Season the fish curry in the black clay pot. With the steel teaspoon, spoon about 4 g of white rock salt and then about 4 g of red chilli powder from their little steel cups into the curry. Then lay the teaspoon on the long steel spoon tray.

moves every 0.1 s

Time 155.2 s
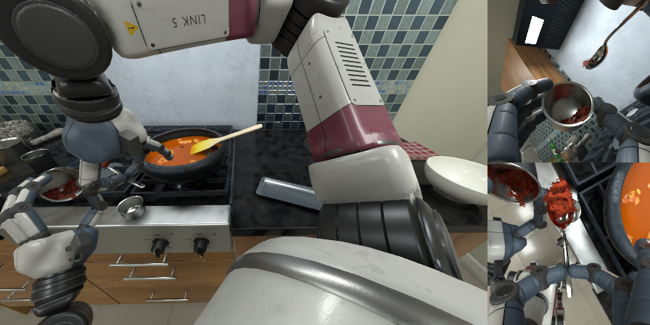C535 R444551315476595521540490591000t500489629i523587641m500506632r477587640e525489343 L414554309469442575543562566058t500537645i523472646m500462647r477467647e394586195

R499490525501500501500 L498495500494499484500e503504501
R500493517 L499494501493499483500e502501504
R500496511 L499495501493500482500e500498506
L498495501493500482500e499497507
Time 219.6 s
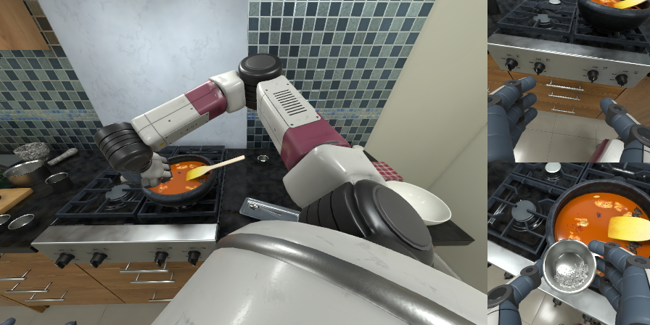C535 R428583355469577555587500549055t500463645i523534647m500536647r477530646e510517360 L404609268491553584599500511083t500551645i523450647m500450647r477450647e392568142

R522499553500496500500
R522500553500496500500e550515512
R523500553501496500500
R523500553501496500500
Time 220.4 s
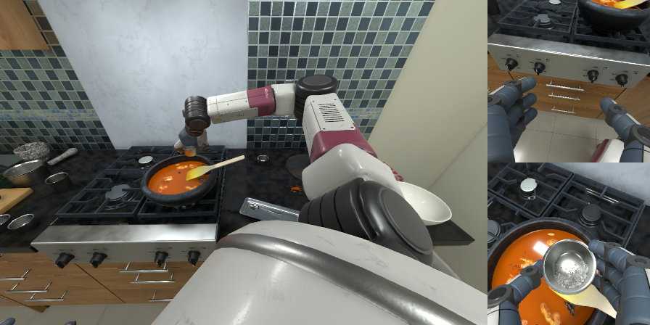C535 R447583400462577551580500560055t500463645i523534647m500536647r477530646e546527365 L404608268491553584599500511083t500551645i523450647m500450647r477450647e392568142

R523500552501496500500
R523501552501496500500
R523503550500496500500
R523507547500496500500e508511500
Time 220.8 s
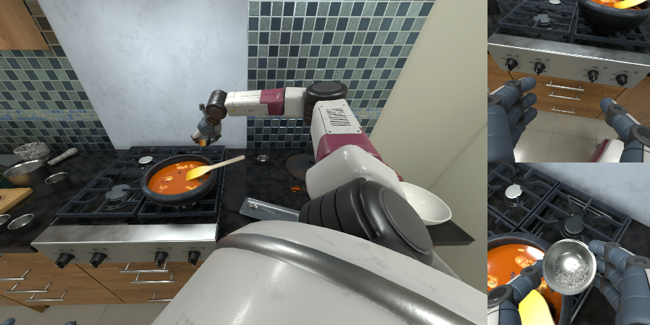C535 R456584422459577548576500565055t500463645i523534647m500536647r477530646e553531364 L404608268491553584599500511083t500551645i523450647m500450647r477450647e392568142

R523511543501496500500
R525516540501496500500
R525519537501496500500
R524524534501496500500
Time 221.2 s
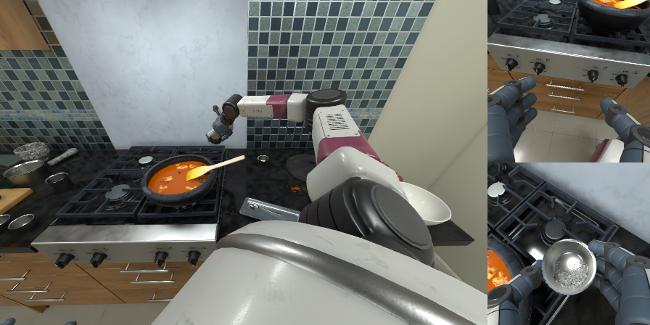C535 R466591439456577546572500569055t500463645i523534647m500536647r477530646e555535365 L404609268491553584599500511083t500551645i523450647m500450647r477450647e392568142

R524528531500496500500
R525531528500496500500
R526534526501496500500
R526536525501495500500
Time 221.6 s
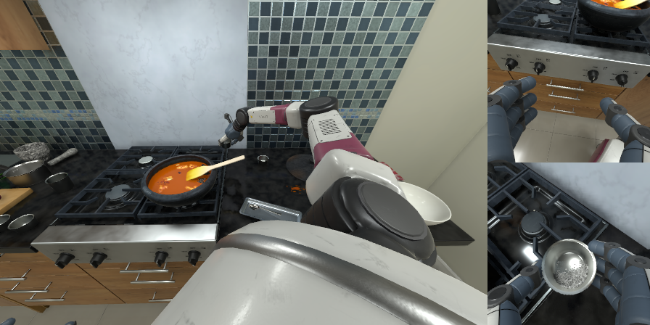C535 R477605451453577543568500574055t500463645i523534647m500536647r477530646e553540365 L404609268491553584599500511083t500551645i523450647m500450647r477450647e392568142

R524536523500495500500
R522534521500496500500
R517530516501497500500
R511525510
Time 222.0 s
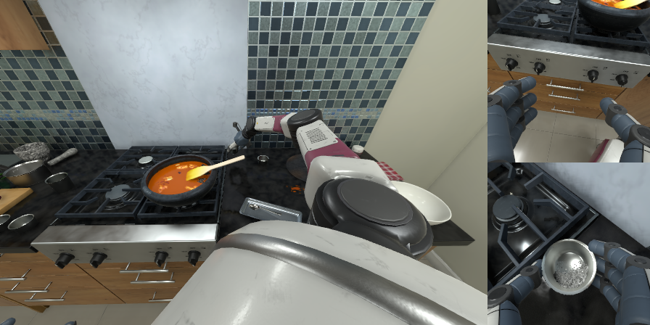C535 R485619459450577541563500577055t500463645i523534647m500536647r477530646e547549367 L404609268491553584599500511083t500551645i523450647m500450647r477450647e392568142

R505521505
R501518502
R499517500
R500516500
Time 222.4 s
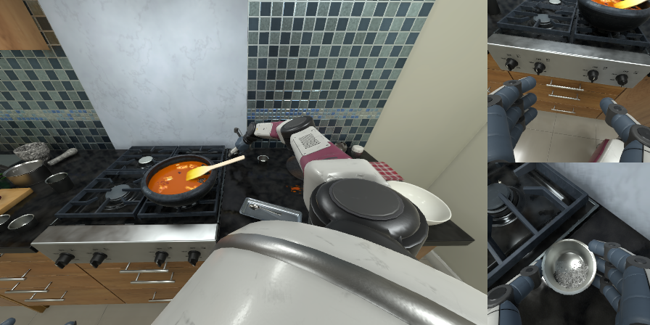C535 R486627460450577541563500577055t500463645i523534647m500536647r477530646e543555367 L404609268491553584599500511083t500551645i523450647m500450647r477450647e392568142

R500516500
R500514500
R500510500
R500507499
